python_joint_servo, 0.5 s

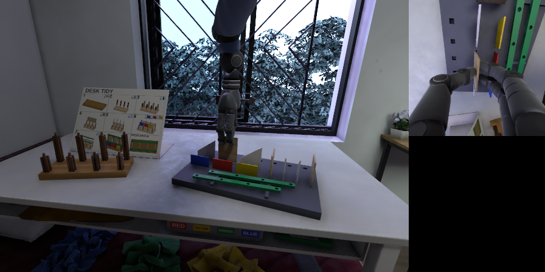R joints 104 43 -124 81 -68 14 -51, 859 -449 118, -3 -1 -100, -100 4 3, 0, tips 0 -12 176, 15 11 178, -15 11 178. Torso joints 727. Base. Camera 147 -626 367, 89 34 -31, 36 -93 1
arm.servo_j([1.810, 0.759, -2.172, 1.411, -1.191, 0.243, -0.891])
arm.gripper.move(0.000)
arm.move_thumb(0.000, -0.012, 0.176)
arm.move_index(0.015, 0.011, 0.178)
arm.move_middle(-0.015, 0.011, 0.178)
torso.move(0.727)
base.move(0.000, 0.000, 0.000)

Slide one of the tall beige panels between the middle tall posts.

arm.servo_j([1.935, 0.765, -2.146, 1.505, -1.295, 0.289, -0.870])
arm.move_thumb(0.000, -0.008, 0.174)
arm.move_index(0.015, 0.008, 0.177)
arm.move_middle(-0.015, 0.008, 0.177)
